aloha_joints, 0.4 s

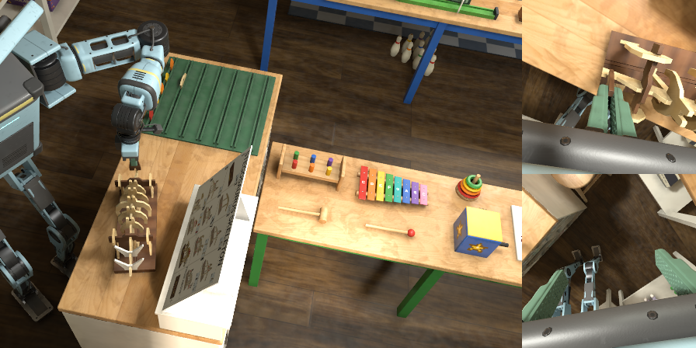R joints -2 131 34 104 127 -84 33, 433 -345 374, 0 0 -100, 0 -100 0, 110. L joints 119 71 -101 135 89 -86 109, 343 297 171, -1 0 -100, 71 -70 -1, 5. Torso joints 453. Base. Camera 1212 -321 1567, -31 50 -81, 77 64 9
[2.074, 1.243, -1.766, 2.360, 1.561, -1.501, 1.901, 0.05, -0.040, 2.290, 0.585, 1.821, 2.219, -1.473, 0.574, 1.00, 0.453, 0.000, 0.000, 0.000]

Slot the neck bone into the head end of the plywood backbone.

[2.032, 1.245, -1.785, 2.352, 1.509, -1.469, 1.895, 0.00, -0.040, 2.290, 0.586, 1.821, 2.219, -1.473, 0.574, 1.00, 0.453, 0.000, 0.000, 0.000]
